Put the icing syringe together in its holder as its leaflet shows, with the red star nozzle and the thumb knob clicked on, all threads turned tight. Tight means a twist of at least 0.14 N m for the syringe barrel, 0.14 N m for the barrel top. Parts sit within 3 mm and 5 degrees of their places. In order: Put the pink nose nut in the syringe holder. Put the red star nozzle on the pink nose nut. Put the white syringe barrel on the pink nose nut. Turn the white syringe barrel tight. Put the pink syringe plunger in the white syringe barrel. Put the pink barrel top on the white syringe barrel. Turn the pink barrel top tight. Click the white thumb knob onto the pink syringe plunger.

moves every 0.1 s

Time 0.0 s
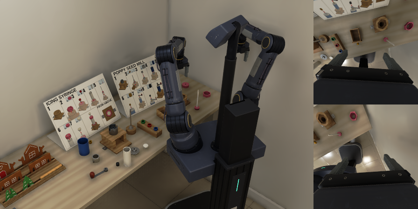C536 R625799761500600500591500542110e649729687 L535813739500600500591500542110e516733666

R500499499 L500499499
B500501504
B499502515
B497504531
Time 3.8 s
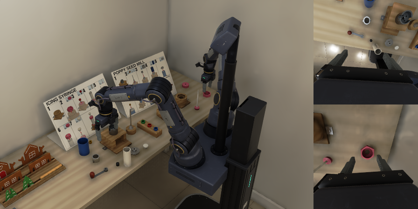C536 R589869793500600500557500582066e602753742 L443821619500600500560500580110e507731586

L472505452
L471505451
L472504452
L476504459
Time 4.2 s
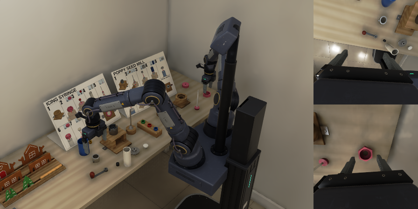C536 R590870794500600500557500582066e602754743 L430823599501600500560500580110e501734586

L481503467
L489501481
L497500493
hold
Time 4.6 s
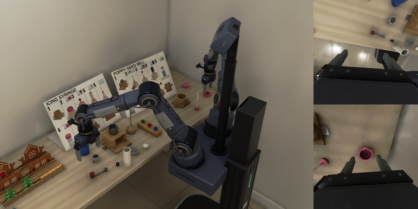C536 R590870794500600500557500582066e602754743 L425824590500600500560500580110e497736586

hold
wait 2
L501499499
R501498499
hold
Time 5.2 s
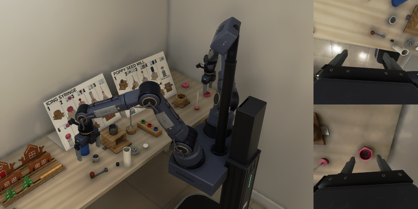C536 R590870794500600500557500582066e602753743 L425824590500600500560500580110e497736585

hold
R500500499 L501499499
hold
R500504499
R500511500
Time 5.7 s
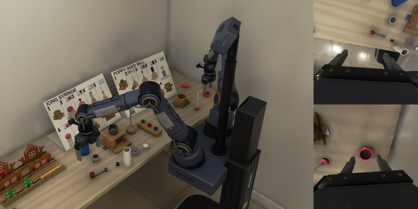C536 R590871793500600500557500582066e602754743 L425824590500600500560500580110e497736585

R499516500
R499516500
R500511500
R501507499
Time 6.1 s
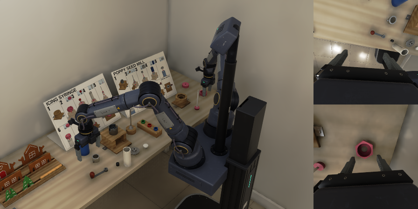C536 R589877794500600500557500582066e601758746 L425824590500600500560500580110e497736585

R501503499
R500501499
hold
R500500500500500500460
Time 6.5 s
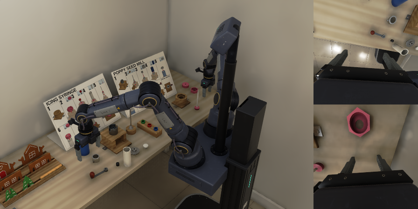C536 R589878794500600500557500582066e601758746 L425824590500600500560500580110e498736585

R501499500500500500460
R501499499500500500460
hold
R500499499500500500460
